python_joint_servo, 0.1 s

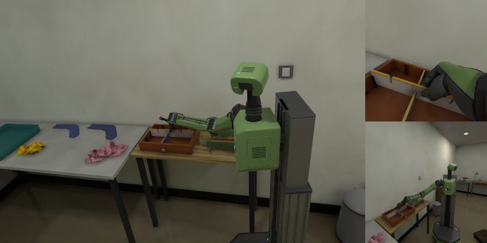R joints 27 47 64 -78 96, 512 -666 80, 33 -17 -93, -29 -95 8, 0, tips 15 41 124, 24 55 125, 7 55 125, -10 38 62. Torso joints 637. Base. Camera 229 1022 1068, 10 -87 -48, -99 -5 -12
arm.servo_j([0.472, 0.825, 1.121, -1.354, 1.675])
arm.gripper.move(0.000)
arm.move_thumb(0.015, 0.041, 0.124)
arm.move_index(0.024, 0.055, 0.125)
arm.move_middle(0.007, 0.055, 0.125)
arm.move_ring(-0.010, 0.038, 0.062)
torso.move(0.637)
base.move(0.000, 0.000, 0.000)

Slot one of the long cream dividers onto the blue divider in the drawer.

arm.servo_j([0.479, 0.826, 1.120, -1.361, 1.669])
arm.move_thumb(0.017, 0.061, 0.116)
arm.move_index(0.022, 0.046, 0.122)
arm.move_middle(0.006, 0.045, 0.120)
torso.move(0.616)
